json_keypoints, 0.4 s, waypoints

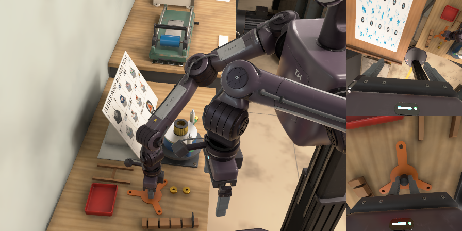R 512 -107 21, 0 0 -100, -26 -97 0, 23. L 415 299 541, 0 0 -100, 0 -100 0, 110. Base. Camera 611 836 1245, -13 -74 -66, -99 14 4
{"right": {"points": [512.1, -107.3, 140.8, 517.9, -86.6, 20.8, 506.8, -127.7, 20.7]}, "left": {"points": [414.9, 299.1, 661.1, 414.7, 234.1, 541.1, 414.8, 364.1, 541.1]}, "base": [0.0, 0.0, 0.000]}

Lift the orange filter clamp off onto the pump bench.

{"right": {"points": [511.8, -106.9, 139.9, 522.7, -67.0, 19.9, 501.2, -146.8, 19.9]}, "left": {"points": [415.2, 299.2, 660.9, 414.9, 234.2, 540.9, 415.0, 364.2, 540.9]}}
